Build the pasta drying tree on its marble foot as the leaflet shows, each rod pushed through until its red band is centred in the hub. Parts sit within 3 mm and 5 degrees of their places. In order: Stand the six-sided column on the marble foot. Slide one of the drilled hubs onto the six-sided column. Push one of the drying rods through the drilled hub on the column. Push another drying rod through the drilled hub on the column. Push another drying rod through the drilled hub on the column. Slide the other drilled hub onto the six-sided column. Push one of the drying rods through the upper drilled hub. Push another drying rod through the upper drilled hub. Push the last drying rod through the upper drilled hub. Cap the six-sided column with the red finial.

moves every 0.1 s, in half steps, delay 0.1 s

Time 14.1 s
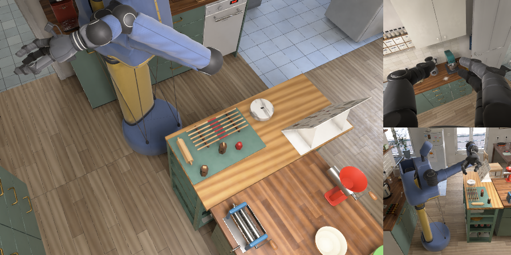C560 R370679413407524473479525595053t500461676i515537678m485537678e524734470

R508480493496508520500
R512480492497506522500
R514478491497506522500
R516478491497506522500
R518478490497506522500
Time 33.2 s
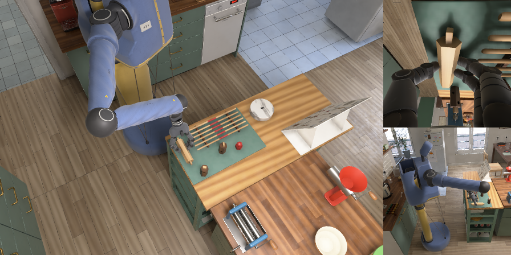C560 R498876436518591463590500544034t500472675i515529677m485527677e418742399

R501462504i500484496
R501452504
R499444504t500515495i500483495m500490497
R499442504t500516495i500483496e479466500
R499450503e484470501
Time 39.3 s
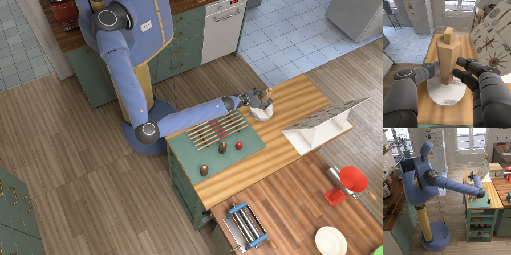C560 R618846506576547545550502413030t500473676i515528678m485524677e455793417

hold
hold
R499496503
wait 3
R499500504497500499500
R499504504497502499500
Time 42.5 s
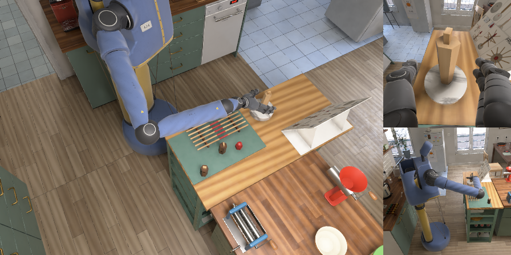C560 R618852506576548544549501413144t500413679i515579682m485581681e455796418

Rt500497499
R491492499t500507499i500492499m500493499
R476484491t500511500i500489500m500489500
R463476482t500511499i500489499m500489499
R455470479t500509499i500489499m500490499
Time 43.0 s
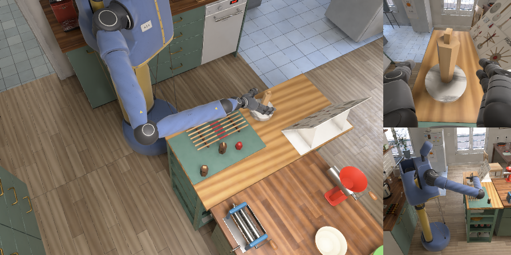C560 R616851505576548544549501413143t500416677i515581679m485582679e452795417

R449466472498500501500t500507500i500489500m500489500e451472472
R440462463494498500500t500506500i500488500m500488500e441462466
R428464452484496501500t500506500i500487500m500488500e434452464
R418470440471494501500t500507500i500488500m500488500e427440462
R417476430456490501500t500508500i500488500m500488500e434428464
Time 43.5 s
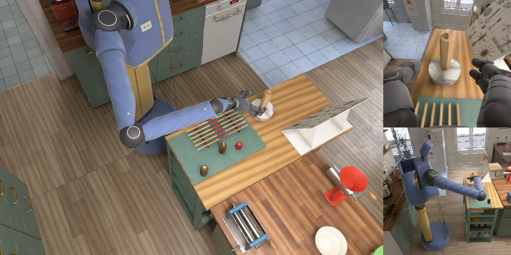C560 R600842495576550541550496413114t500428677i515564678m485565678e437787409

R419486425444486503500t500508500i500488500m500488500e444424470
R423492424437484506500t500509500i500488497m500488499e459418475
R425498423434482511500t500509500i500488492m500488493
R425500423435480514500t500510500i500491491m500488488
R426498425437476518500t500510500i500495493m500494493e481426487
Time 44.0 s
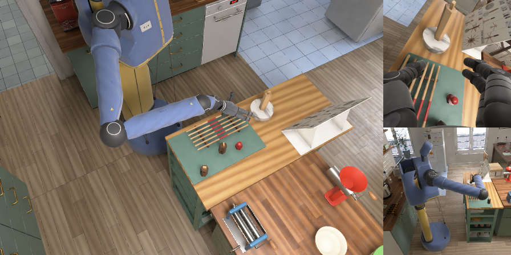C560 R578840474571567520560457432082t500440677i515544675m485546676e423767401

R423498424437476520500t500510498i500498495m500497494e490428495
R422496426438474524500t500512491i500499497m500500498e494432496
R422496428440472528500t500509493i500499499m500499499e501440496
R422494428443472531500t500507501i500494498m500495498e506440500
R422496428446472534500t500501498i500500499m500500499e515444500
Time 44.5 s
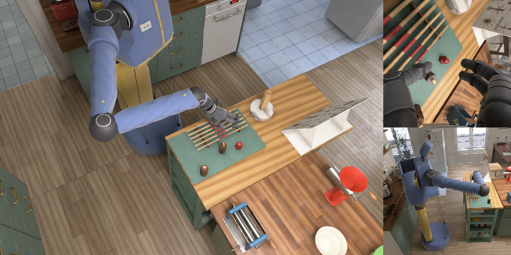C560 R557841452557582493579443478058t500458670i515539666m485538666e418750399

R422498426446472536500t500503497i500499500m500499500e520448502
R424500426448472540500t500506495i500498500m500497500e525458505
R427502423451470543500t500500496i500502501m500502501e527460506
R428510420457472543500t500498496e518468505
R431518415464478539500
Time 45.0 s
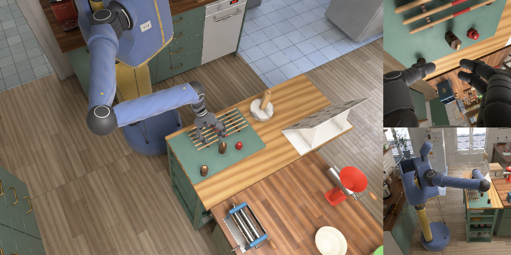C560 R536841431537587466592471524049t500463667i515536666m485535666e420738400

R442532418472484532500t500498499e503486501
R462544426482490523500e503486501
R482544445489494512500e500500500
R496538468
R503524484
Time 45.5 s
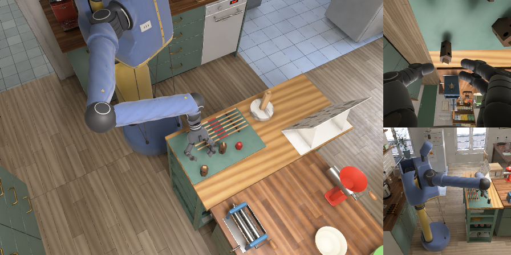C560 R523851410522585452591499541056t500460664i515538666m485538666e419734400

hold
hold
R499496504
hold
hold
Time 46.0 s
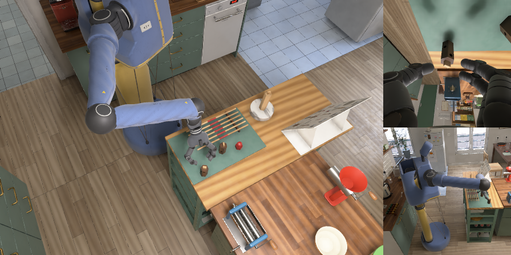C560 R524854408522585452591500541056t500460664i515538666m485538666e419736400

hold
hold
R501496504
hold
R501496504
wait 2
R503514497
R507532489501502502500
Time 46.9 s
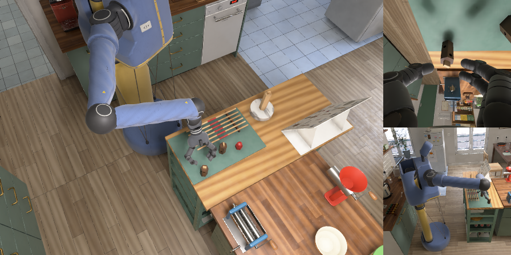C560 R524855408522585452591500541056t500460664i515538666m485538666e419736400

R507544483
R509544482500502500500
R505538484
R504530486e497518499
R504524486e501512497
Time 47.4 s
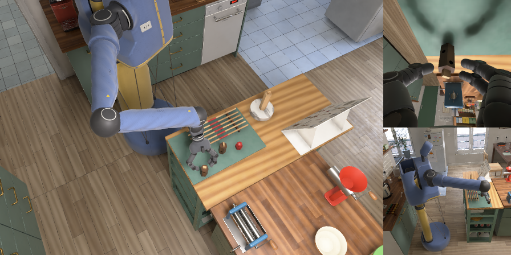C560 R526866403520585452592501540056t500460664i515538666m485538666e422743400

R505520490
R503510495
R502498499
hold
Rt500502498i500496494m500496494
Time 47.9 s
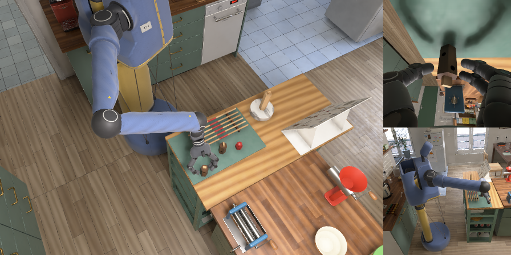C560 R527871400521585452592500540056t500460664i515538666m485538666e422745400

Rt500512494i500488494m500488494
hold
Ri500490498m500490498
hold
Rt500493504i500499499m500498499
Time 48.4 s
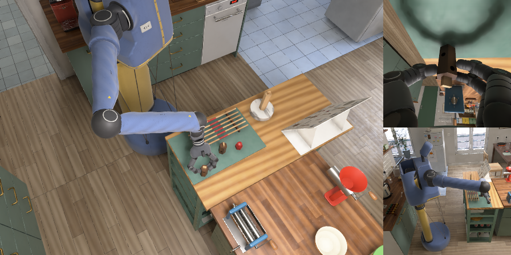C560 R527871400521585452592500540035t500470659i515527661m485527661e422745400

Rt500498503i500497498m500497498
Rt500504500i500495497m500495497
R499494503t500508495i500492497m500492497
R499486503t500508494i500490498m500490498
R501472504t500509494m500490498
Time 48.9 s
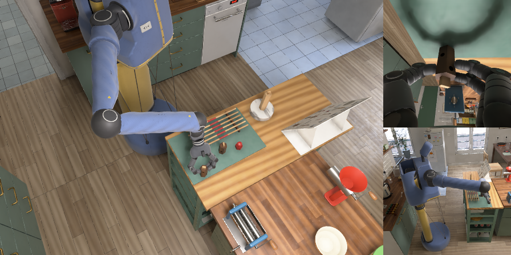C560 R527870400521585452592500540033t500468660i515523658m485524659e422745400

R501458504i500491498
R501448504t500509496
R499452504t500508497i500493498m500492497
R499460504t500507497m500493497
R501476502m500492497
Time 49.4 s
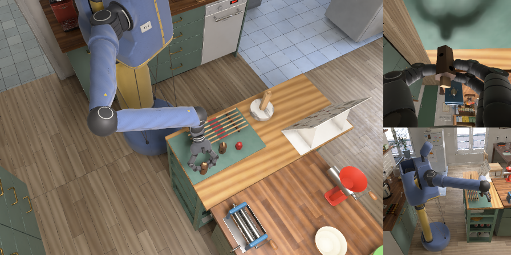C560 R527860400521585452592500540032t500467659i515521660m485522660e420740400

Rt500509496i500492496m500491496
hold
hold
hold
R512488519
R528480535
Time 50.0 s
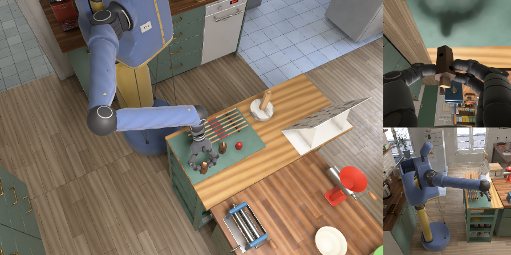C560 R527858400521585452592500540032t500467659i515521660m485522660e419739400

R549470554501496502500
R561462567501492502500e567482514
R571450576503486501500e566472517
R576442579505480503500e558470517
R576440579506476504500e552472517
